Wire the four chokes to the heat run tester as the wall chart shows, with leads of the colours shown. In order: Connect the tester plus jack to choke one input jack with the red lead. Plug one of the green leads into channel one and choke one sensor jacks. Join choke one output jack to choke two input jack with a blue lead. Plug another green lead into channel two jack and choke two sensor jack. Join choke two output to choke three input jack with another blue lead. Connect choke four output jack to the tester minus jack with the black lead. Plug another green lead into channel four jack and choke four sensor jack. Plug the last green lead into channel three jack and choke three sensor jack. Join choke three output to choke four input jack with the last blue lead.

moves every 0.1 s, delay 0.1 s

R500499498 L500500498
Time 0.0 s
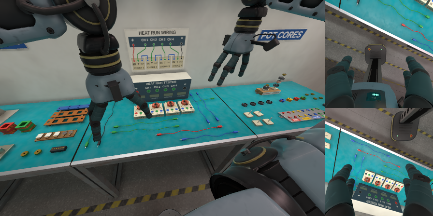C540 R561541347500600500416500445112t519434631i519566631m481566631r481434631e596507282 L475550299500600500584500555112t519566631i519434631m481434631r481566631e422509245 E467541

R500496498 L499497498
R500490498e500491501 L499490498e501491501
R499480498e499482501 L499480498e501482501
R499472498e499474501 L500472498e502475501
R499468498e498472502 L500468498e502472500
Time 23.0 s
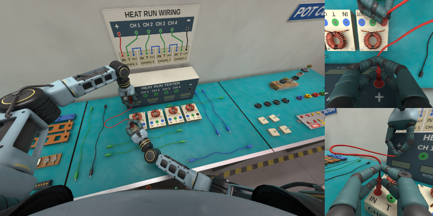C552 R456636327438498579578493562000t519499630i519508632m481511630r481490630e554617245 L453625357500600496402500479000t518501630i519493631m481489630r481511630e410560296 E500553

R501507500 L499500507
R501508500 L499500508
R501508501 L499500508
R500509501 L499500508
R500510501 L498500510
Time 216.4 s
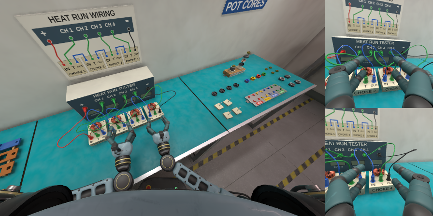C552 R493627327473496596596497527060t519462631i519538631m481538631r481462631e571617233 L452617309473498596596494527060t518538631i519462631m481462631r481538631e397601230 E500553

hold
L501499499
hold
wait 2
L507500486
L514500473
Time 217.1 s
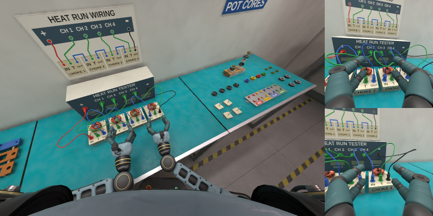C552 R493628327473496596596497527060t519462631i519538631m481538631r481462631e571617232 L452617309473498596596494527060t518538631i519462631m481462631r481538631e397601230 E500553

L518500463
L519499462
L514499472
hold
hold
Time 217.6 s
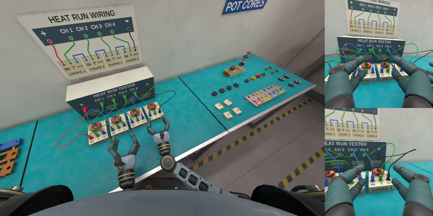C552 R493627327473496596596497526060t519462631i519538631m481538631r481462631e571617233 L459617296473498596596494527060t518538631i519462631m481462631r481538631e401603224 E500553

hold
hold
hold
hold
hold
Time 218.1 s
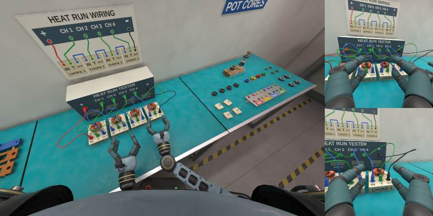C552 R493628327473496596596497527060t519462631i519538631m481538631r481462631e571617233 L459617296473498596596494527060t518538631i519462631m481462631r481538631e401603224 E500553

hold
hold
hold
hold
hold
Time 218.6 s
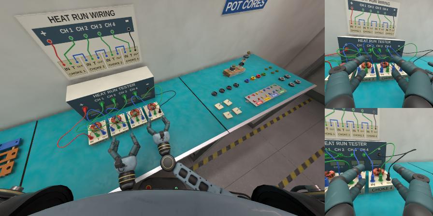C552 R493628327473496596596497527060t519462631i519538631m481538631r481462631e571617233 L459617296473498596596494527060t518538631i519462631m481462631r481538631e401603224 E500553

done
